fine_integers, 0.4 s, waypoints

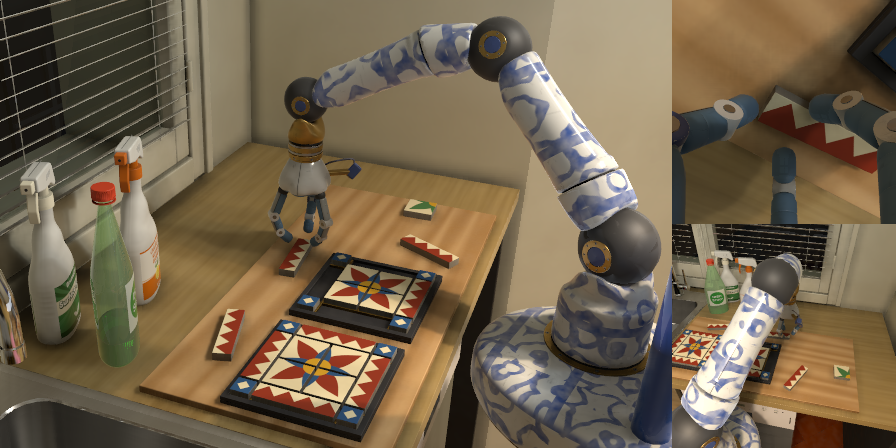R 593 24 46, 0 0 -100, -33 94 0, 40, tips 0 -28 146, 24 14 146, -24 14 146. Base. Camera -154 1077 725, 48 -75 -45, -83 -56 4
59342,2441,4575,-5319,30931,-69,3977,0,-2778,14615,2402,1367,14626,-2441,1419,14599,0,0,0

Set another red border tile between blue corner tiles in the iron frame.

59286,2437,3144,-5324,30932,-66,3266,0,-2378,14615,2002,1167,14626,-2141,1219,14599,-4,8,0
